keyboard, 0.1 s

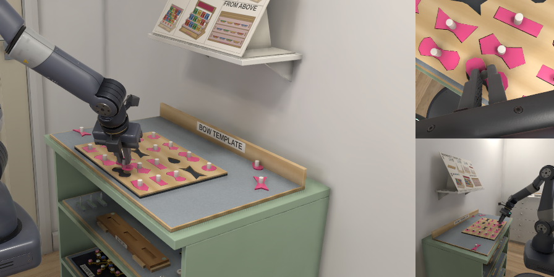R -193 508 1238, 8 86 50, 99 0 -16, 11. Base. Camera 568, 2 34 94, 100 -5 0

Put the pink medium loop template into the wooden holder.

> a1 f3 s2 q1 x4
